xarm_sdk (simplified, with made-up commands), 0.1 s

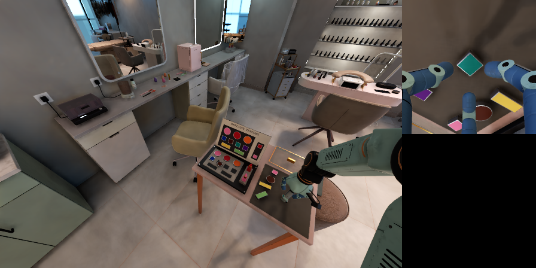R 429 -75 45, 0 0 -100, 7 100 0, 42, tips 0 -29 146, 25 15 147, -25 15 146. Base. Camera 50 235 689, 69 22 -69, 31 -95 0
arm.set_servo_cartesian([429.3, -75.1, 44.8, 179.9, 0.1, 175.8])
arm.set_gripper_position(253)
arm.move_thumb(0.0, -29.3, 146.4)
arm.move_index(25.5, 14.6, 146.5)
arm.move_middle(-25.0, 14.6, 146.3)
base.move(0.0, 0.0, 0.0)

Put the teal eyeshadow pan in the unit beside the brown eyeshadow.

arm.set_servo_cartesian([429.1, -74.6, 45.2, 180.1, 0.1, 175.7])
arm.set_gripper_position(252)
arm.move_thumb(0.0, -29.8, 146.4)
arm.move_index(25.4, 14.5, 146.6)
arm.move_middle(-25.3, 14.7, 146.4)
